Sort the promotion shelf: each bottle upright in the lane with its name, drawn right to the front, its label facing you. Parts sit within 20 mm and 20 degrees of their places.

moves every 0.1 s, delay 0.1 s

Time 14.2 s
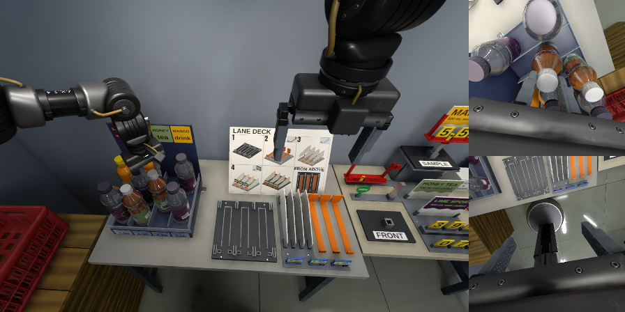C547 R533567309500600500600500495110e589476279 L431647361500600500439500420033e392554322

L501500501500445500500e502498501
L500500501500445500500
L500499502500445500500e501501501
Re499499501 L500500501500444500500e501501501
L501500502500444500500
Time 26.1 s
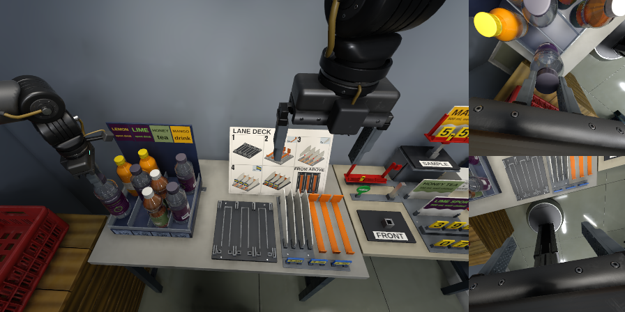C547 R533567309500600500600500495110e589476279 L395635350500600500531500405033e367542302

L535483492501539500500e512484508
L541505492500533500500
L536514493499524500500
L525511495500516500500
L513504497500508500500
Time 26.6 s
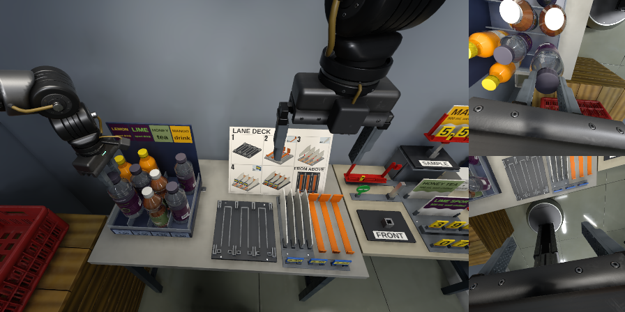C547 R532567309500600500600500495110e588476279 L411635347500600500480500402033e372539307

hold
L500498498
hold
hold
L501504500
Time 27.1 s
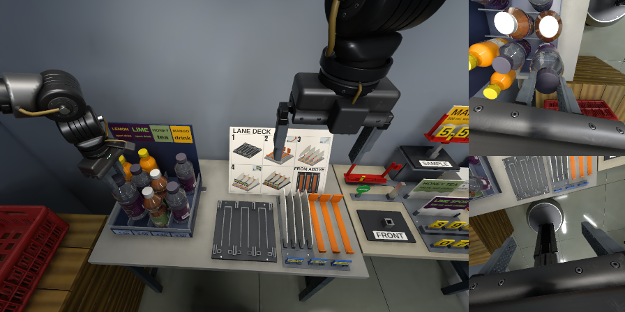C547 R533567309500600500600500495110e589476279 L412635347500600500478500402033e373540308

L502511500
L501519499
L501524499
L500526499
L500523499
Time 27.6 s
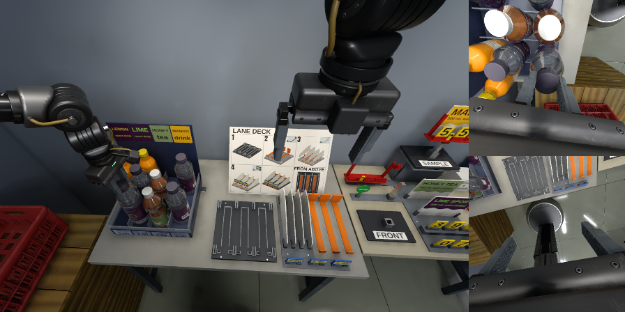C547 R533567309500600500600500495110e589476279 L413646346500600500478500402033e374546310

L500516500
L501511500500500500521e503505503
L501505500e504500503
Le501499501
hold
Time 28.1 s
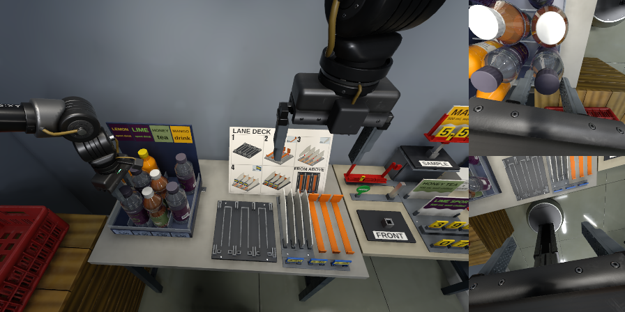C547 R532567309500600500600500495110e588476279 L412651347500600500478500402052e375549311

hold
hold
hold
hold
hold
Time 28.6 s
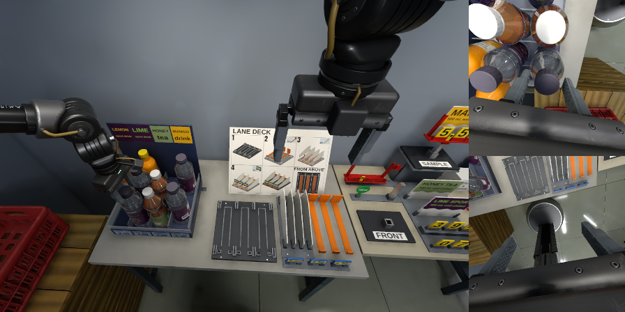C547 R533567309500600500600500495110e589476280 L412652347500600500478500402054e375549311

L501492499
L501483500
L506471500
L513466501
L529475502
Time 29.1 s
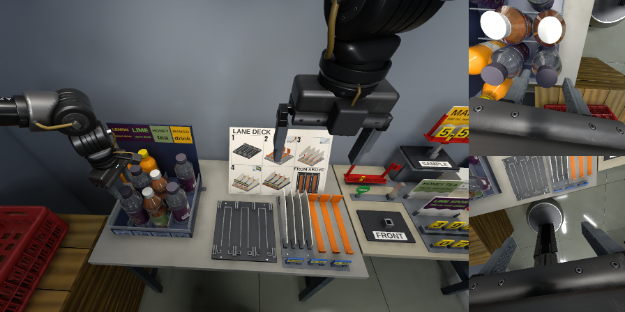C547 R533567309500600500600500495110e589476280 L415642347500600500478500402054e375544310

L543490504e528493520
L551503505e538498526
L552506506
L551507506
L548506504
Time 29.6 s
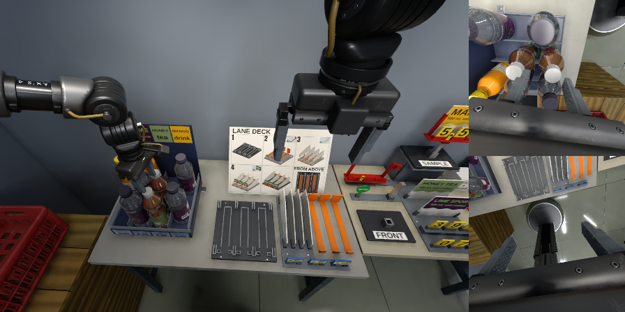C547 R532567309500600500600500495110e588476279 L438641349500600500478500402054e391543321

L537504503
L525503501
L513502501
hold
hold
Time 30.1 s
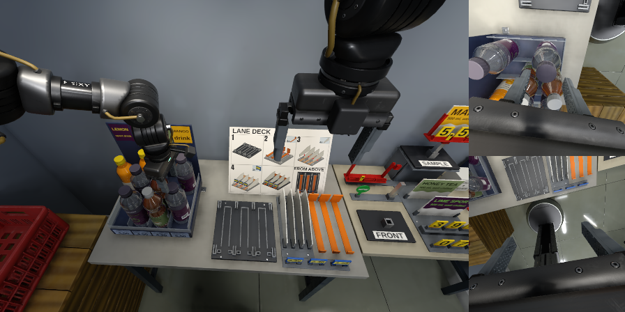C547 R532567309500600500600500495110e588476279 L449642350500600500478500402054e401545326

hold
hold
L500504500
L500509501
L500514500
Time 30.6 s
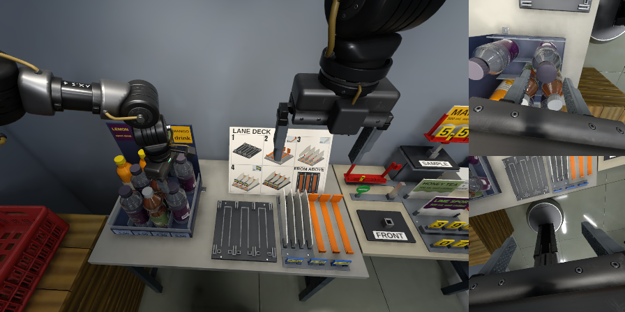C547 R532567309500600500600500495110e588476280 L449644350500600500478500402054e401546326

L500517501
L500516500
L500513500
L500507500
hold
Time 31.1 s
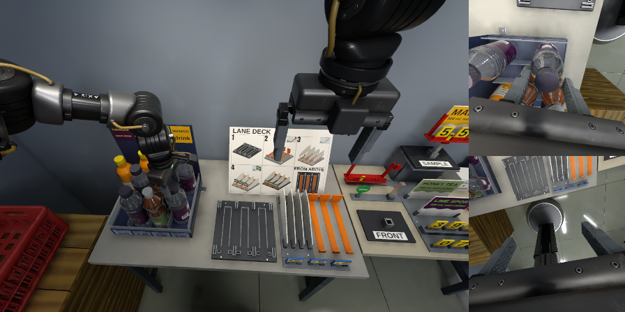C547 R532567309500600500600500495110e588476279 L449651351500600500478500402054e402551327

hold
L500499499500500500474
hold
L500500500
hold
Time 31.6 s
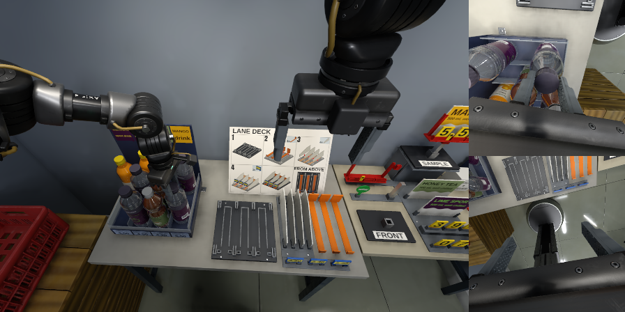C547 R532567309500600500600500495110e588476279 L449651350500600500478500402033e402551327

hold
hold
L500499500500499500493
L500492500501498500504
L500481500501495500500e498485498
L501463500500491500500e495475496
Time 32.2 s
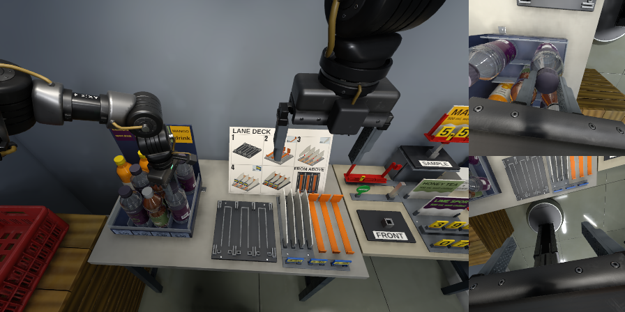C547 R533567309500600500600500495110e589476279 L449648350500600500481500402034e402549326

L501447499500487500500e496466494
L501440499501485500500e495464492
L500439499501485500500e495461490
L501440500500485499500e499456488
L501440501500485499500e501452485
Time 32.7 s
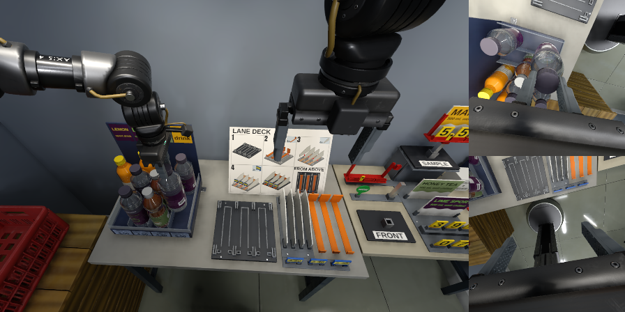C547 R532567309500600500600500495110e588476279 L449622350500600499505499400034e400531322

L500440500501485500500e504450483
L498441499501484501500e502455481
L489445499501483500500e496459478
L476454498501481500500e487466474
L460472498501481500500e474480475
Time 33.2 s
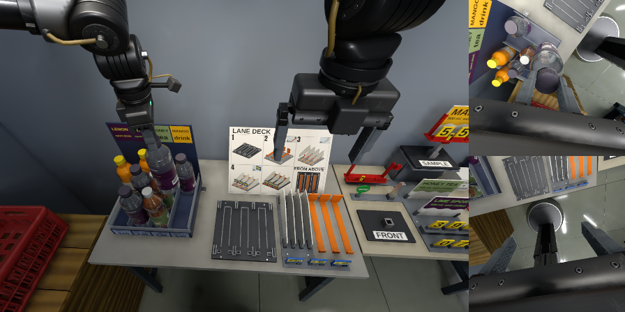C547 R532567309500600500600500495110e588476279 L445595350500600500533500406034e398510312

L448490497500483500500e465497478
L441502497500484500500e461507479
L441505497500485500500e462510479
L443505497500485500500e465511479
L445504497500485500500e467511479
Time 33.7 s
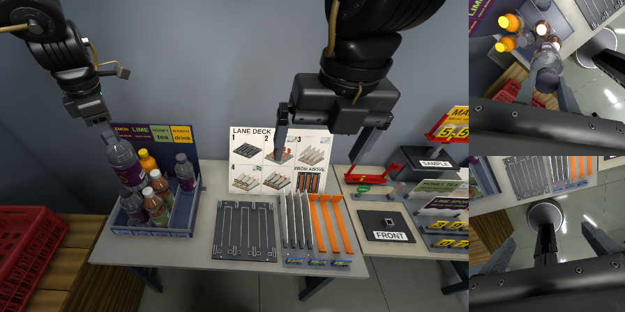C547 R533567309500600500600500495110e589476279 L418594349500600500558500419034e381512301

L446504496500485500500e470511479
L448504496500486500500e474510480
L457503497500489500500e481508484
L470501498500492500500
L486499499500496501500
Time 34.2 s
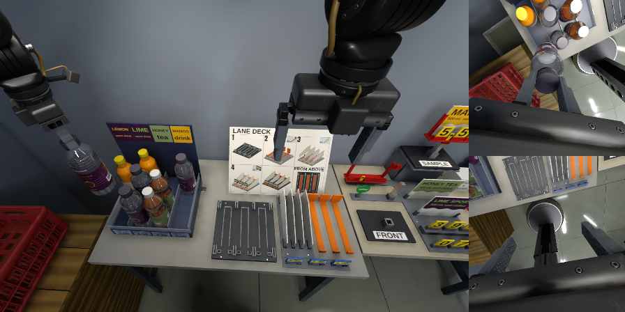C547 R533567309500600500600500495110e589476279 L395597347501600500574500433034e369516293

hold
hold
hold
hold
L500506500
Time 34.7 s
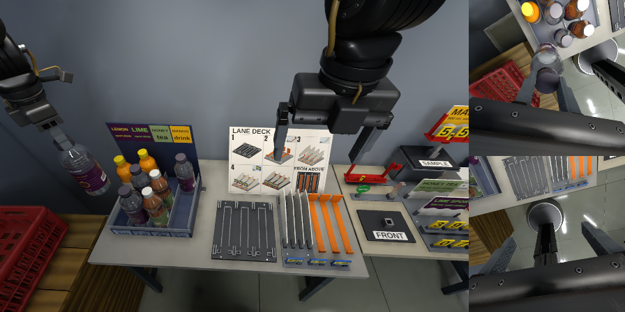C547 R532567309500600500600500495110e588476279 L394597347500600500575500434034e368517293

L500517500
L501532500
L501543500
L501550500e496525510
L501552500e496529510
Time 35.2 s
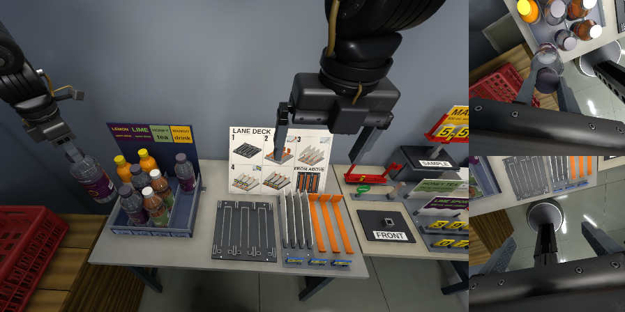C547 R533567309500600500600500495110e588476279 L394614348500600500575500434034e367526296

L501552499e497534511
L500551499e497538510
L500547499e497537508
L501542499e499531507
L501537500e501527506
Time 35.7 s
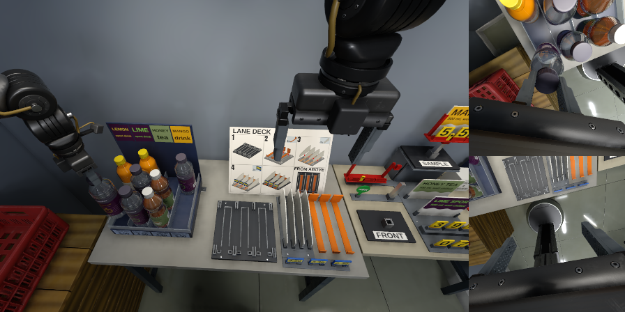C547 R533567309500600500600500495110e589476279 L394640348500600500575500434034e366544301

L501532499e500524504
L501523499500500500500e501517503
L501515499500500500521e502509503
L500508499
L500501499500500500500
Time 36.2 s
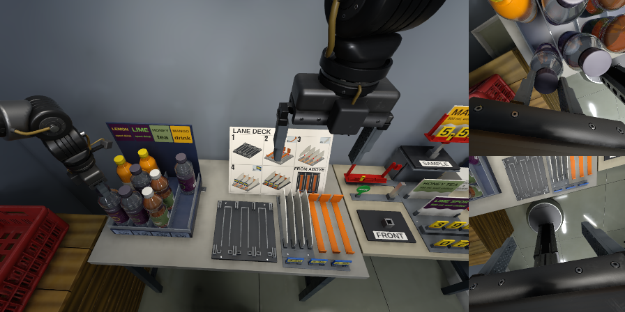C547 R533567309500600500600500495110e589476279 L394651348500600500575500434052e366551303

hold
hold
hold
hold
L500491500500499500500
L500481501500495500500
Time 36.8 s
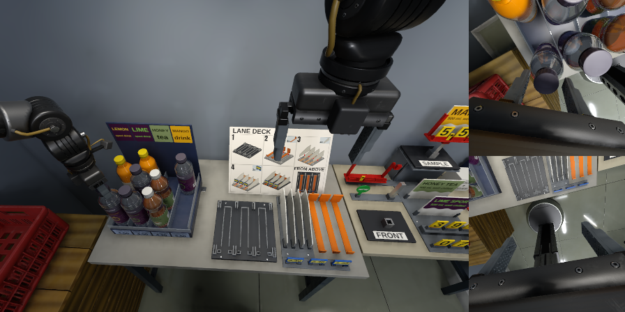C547 R533567309500600500600500495110e589476279 L394651348500600500575500434055e366551303

L501470509500480500500
L501467520500465500495
L502478538500457500500e522491521
L503495551500456500500
L503507559500458500500
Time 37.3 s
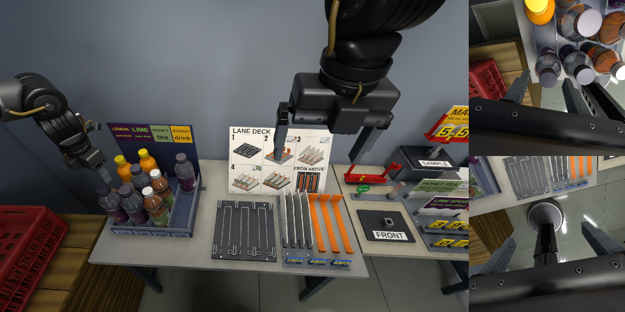C547 R533567309500600500600500495110e589476280 L394639358500600500597500475050e373547309

L503509558500460500500
L502507545500468500500
L502505530501478500500
L500502514501489500500
hold
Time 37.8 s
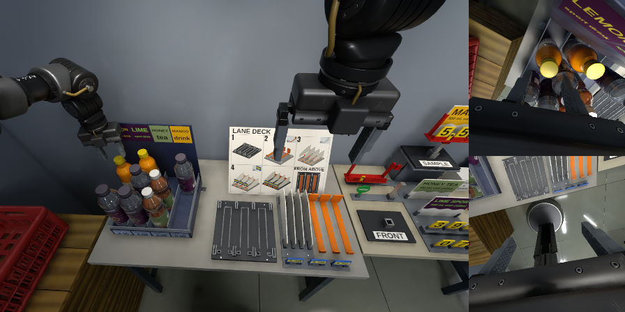C547 R532567309500600500600500495110e588476279 L395642380501600500596500529050e391553322

L499500500
hold
hold
L500505500
L500510500500500501500
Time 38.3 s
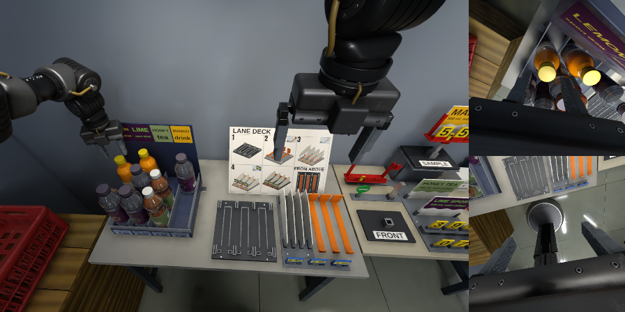C547 R533567309500600500600500495110e589476279 L395642381501600500595499530050e392554322

L500515499
L500516500
L500516500
L500513501500500500478
L500508500
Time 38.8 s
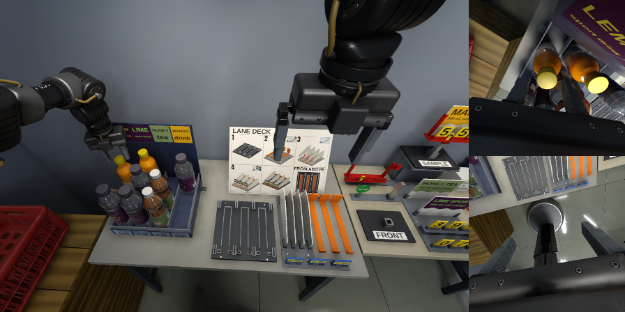C547 R532567309500600500600500495110e588476279 L395650381500600500595500530050e393559323

hold
hold
hold
hold
L500497500500501500493
L500491500500505500504
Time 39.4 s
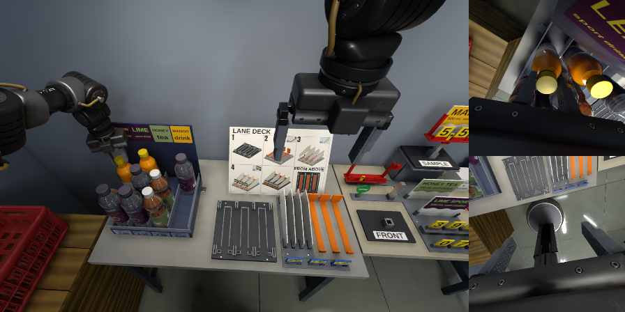C547 R532567309500600500600500495110e588476279 L395651380500600500595500530033e393560323

L500480500500510500500
L501463499500519500500
L501449499500526500500e494461496
L502441499501531500500
L501441499500532500500
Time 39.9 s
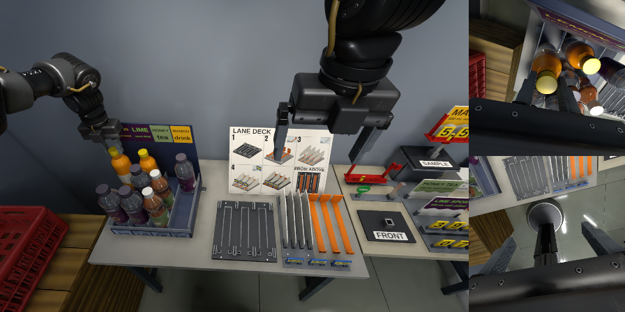C547 R533567309500600500600500495110e589476279 L395637380500600500600500501033e392551322

L501441499500533500500
L501442500500532500500
L501442501501532500500
L502443499501532500500e511460494
L508448494500535500500
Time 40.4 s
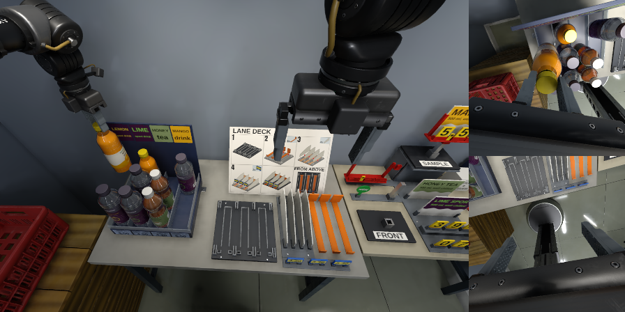C547 R533567309500600500600500495110e589476279 L395606380500600500583499444033e395527319

L518456488500536501500
L531474479501535501500
L542488472501534500500
L546497468500533499500
L547498468499532499500e496487490
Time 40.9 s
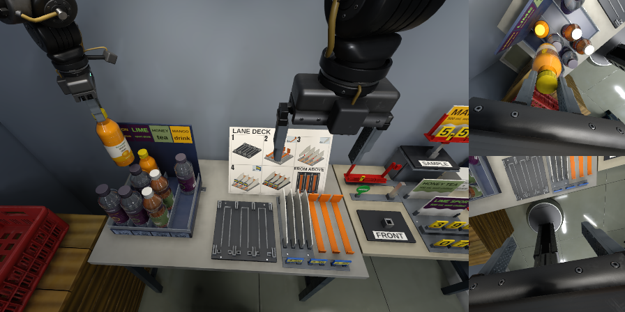C547 R532567309500600500600500495110e588476279 L408595372499600501541501409033e393516313

L547498468499531500500e501487493
L549498468499532500500e505488496
L548498468500532500500e507490498
L548498468500533499500e511490500
L546498468499532500500e515490502
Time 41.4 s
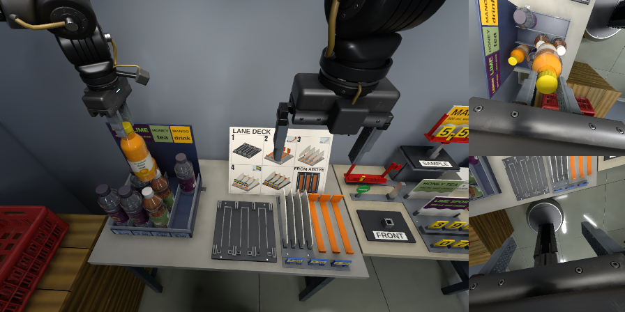C547 R532567309500600500600500495110e588476279 L431595356499600501487501401033e393511310

L544498470499530500500e518490504
L535499477500523500500e516493504
L525499484500516499500e511495502
L513499492500508500500
L504498497500503500500
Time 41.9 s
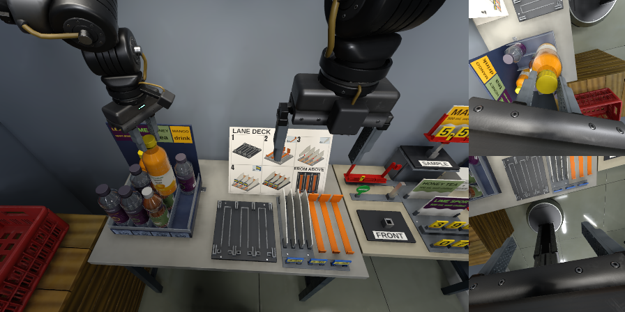C547 R532567309500600500600500495110e588476279 L449595345500600500448500415033e400507311

L500498500
hold
hold
L501506499
L501517499
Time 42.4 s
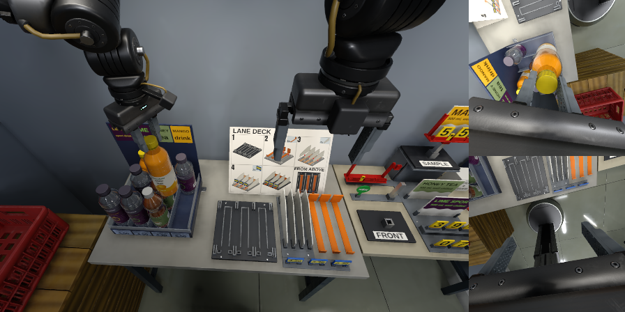C547 R533567309500600500600500495110e589476279 L449595345500600500448500415033e400506311

L501533499
L500545500499499500500
L499552499e503532518
L500554499e504533517
L500555499e506536517
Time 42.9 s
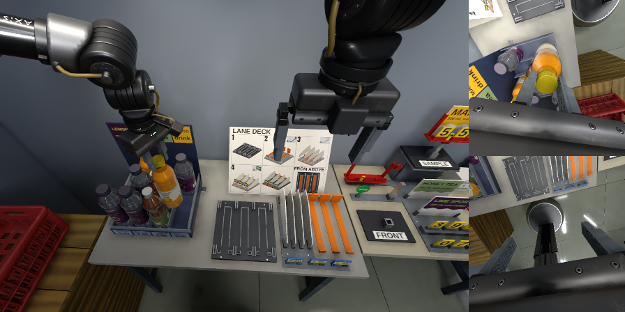C547 R533567309500600500600500495110e589476279 L449615345500600500448500414033e400517317

L501554498e506537516
L500549498500499500500e506534513
L500544499e505531510
L500540500e505533509
L500535499e499535506
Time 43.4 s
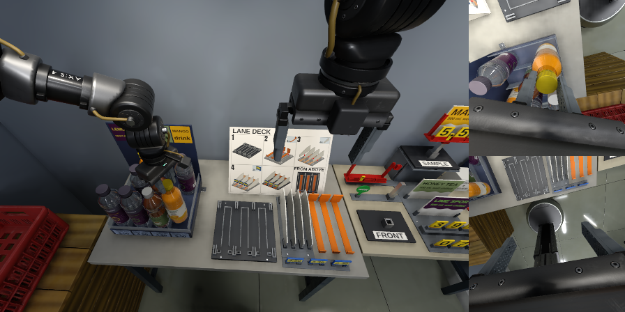C547 R532567309500600500600500495110e588476279 L449643345500600500449500414033e403538325

L500525499
L499517499500500500516
L501506500
hold
hold
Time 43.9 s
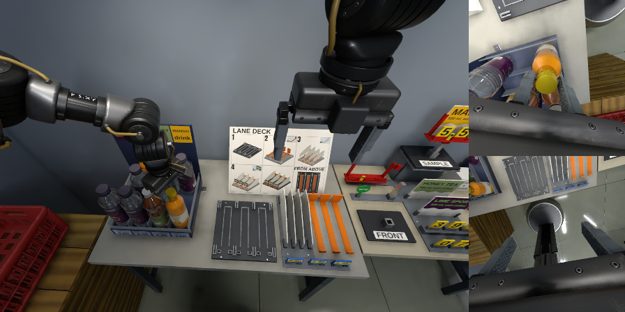C547 R532567309500600500600500495110e588476279 L449651345500600500449500414046e403546327

hold
hold
hold
hold
L500491499500499500500
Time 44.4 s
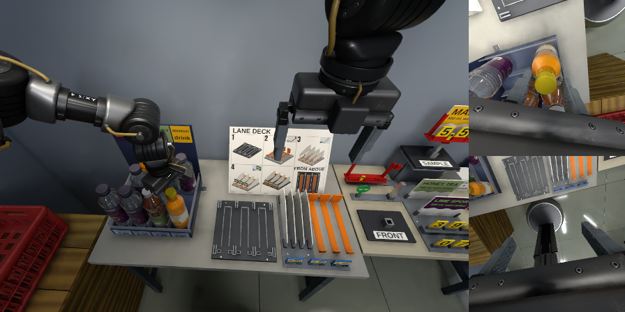C547 R533567309500600500600500495110e589476279 L449651345500600500449500414049e403546327

L499481500500495500500
L494470504500479500500
L486467510500461500505
L471477520500451500500
L458493529500449500500e478500490
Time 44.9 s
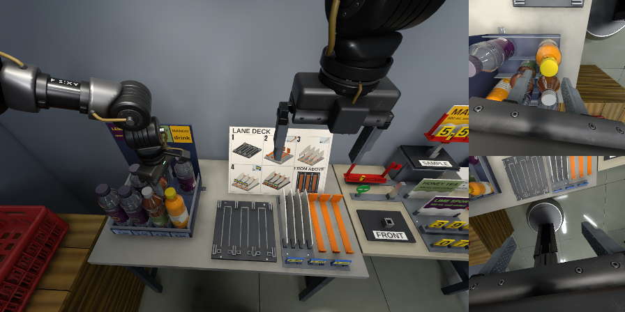C547 R532567309500600500600500495110e588476279 L445640347500600500482500402049e398541324

L450504533499449500500
L450507535500450500500
L451507534500450500500
L454506532500453500500
L463505525500463500500
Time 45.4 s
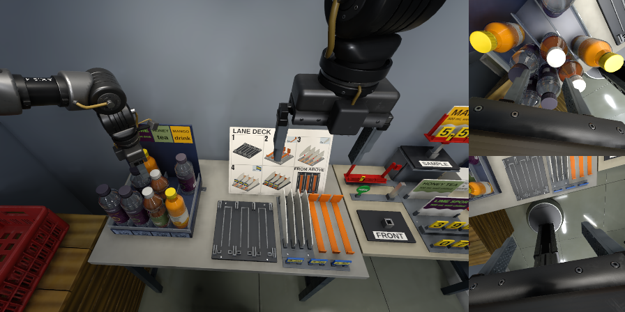C547 R533567309500600500600500495110e589476279 L422642363500600499564499423054e389545320

L476503517501475501500
L488501509501487501500
L496500503
hold
hold
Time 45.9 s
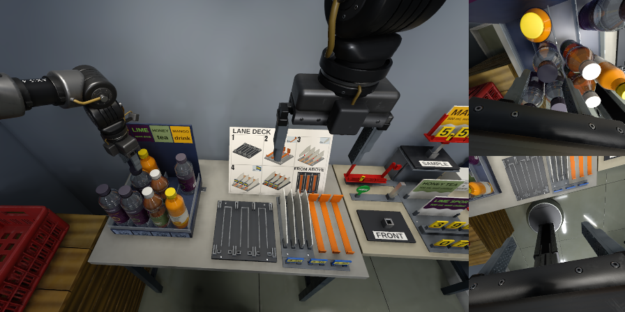C547 R532567309500600500600500495110e588476279 L413643369500600500584500447054e387549320

hold
L500504500
L500509500e504501502
L500515500e505505503
L500517500e502509502
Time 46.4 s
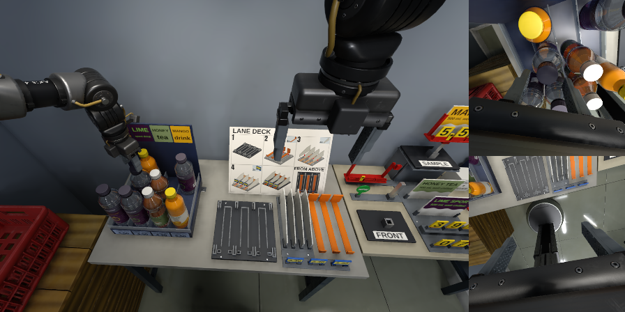C547 R532567309500600500600500495110e589476279 L413645370500600500584500446054e388549320

L500516500
L501513500500500500473
L501506500
hold
L500500500
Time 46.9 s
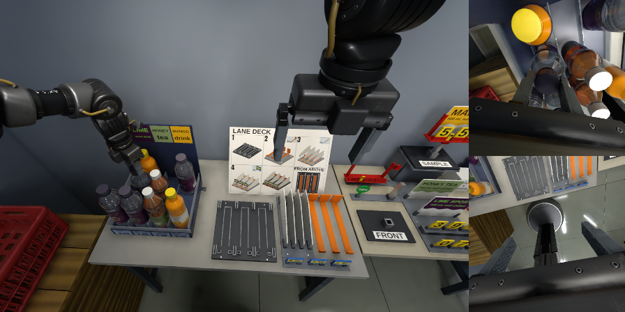C547 R533567309500600500600500495110e588476279 L413651370500600500584500446034e389553321

hold
hold
L500499500500501500493
L500492500500503500504
L500482500500506500500
L500465500500512500500
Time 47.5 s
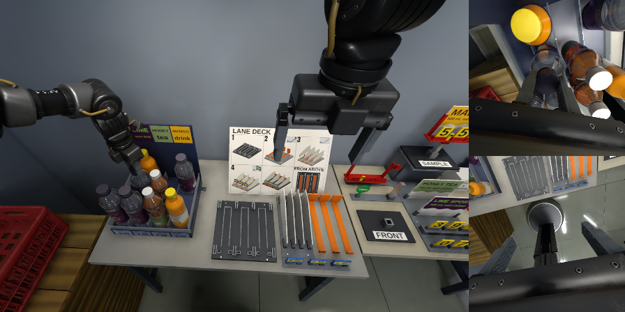C547 R533567309500600500600500495110e588476279 L413651369500600500583500445034e389553321

L499452499500518500500
L490450497501524500500
L478460494501528500500
L465484491500526500500e480484484
L459505490500523500500e478501485
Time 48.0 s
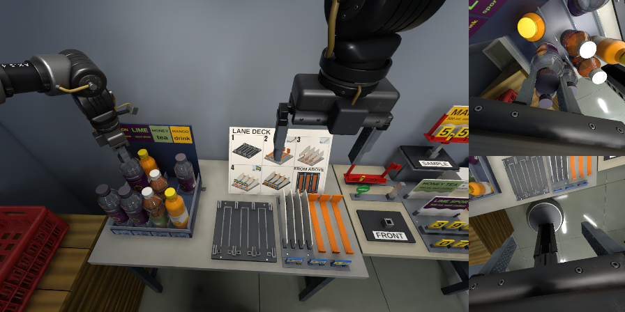C547 R532567309500600500600500495110e588476280 L407631368500600500557500418034e382539315

L464514492500516500500e480512488
L475511495500511500500e487510492
L489504498
hold
L502496499
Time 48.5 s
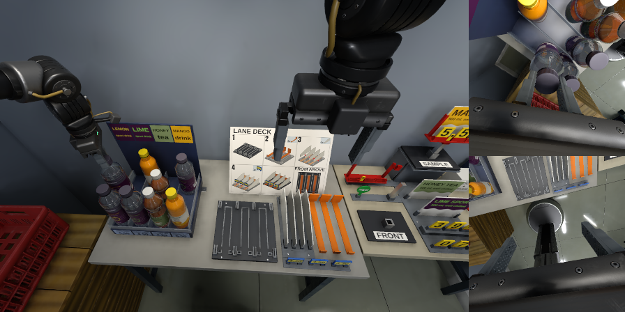C547 R533567309500600500600500495110e589476279 L395636365500600500538500408034e378542311

hold
L500498499500500500500
hold
hold
L500499499
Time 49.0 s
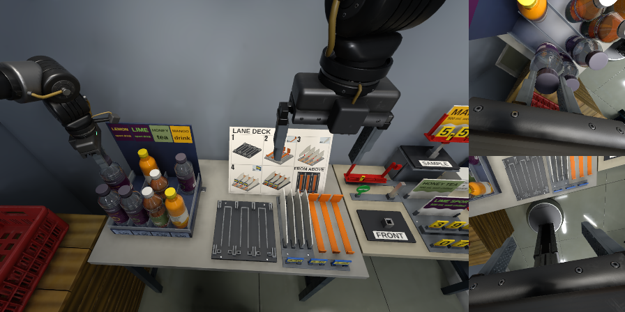C547 R533567309500600500600500495110e589476279 L395636365500600500538500408034e377542311

hold
hold
hold
hold
L500503500
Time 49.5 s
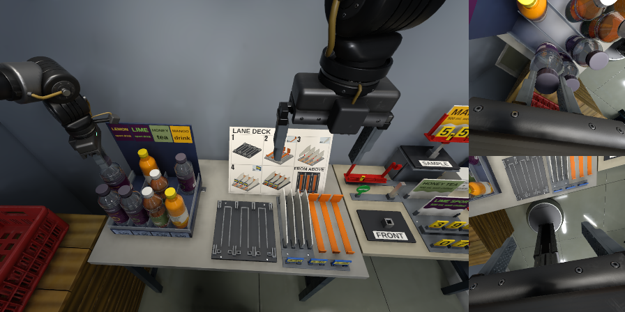C547 R532567309500600500600500495110e588476279 L394636365500600500539500408034e377542311

L500510500
L501519500
L501524500
L500525499
L500522499
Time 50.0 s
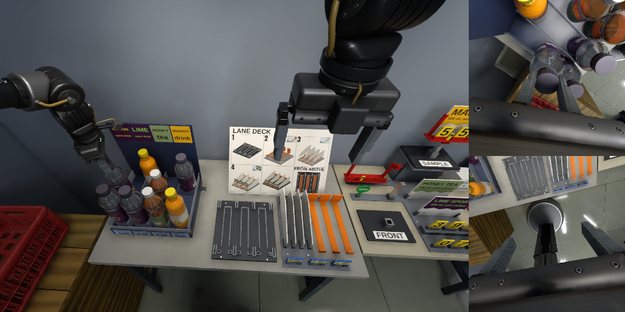C547 R532567309500600500600500495110e588476279 L394644365500600500539500408034e378548313

L500516499
L501511499500501500521
L501505499
hold
hold
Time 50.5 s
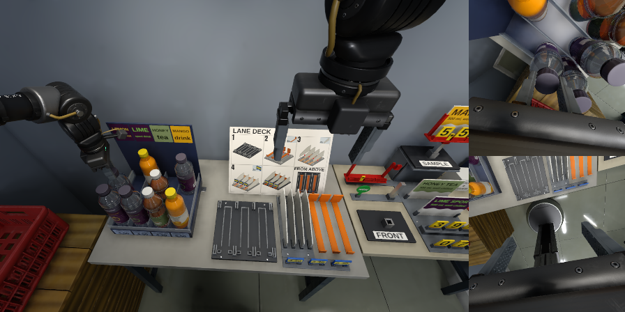C547 R532567309500600500600500495110e588476279 L394651366500600500538500407040e379552314

hold
hold
hold
hold
hold
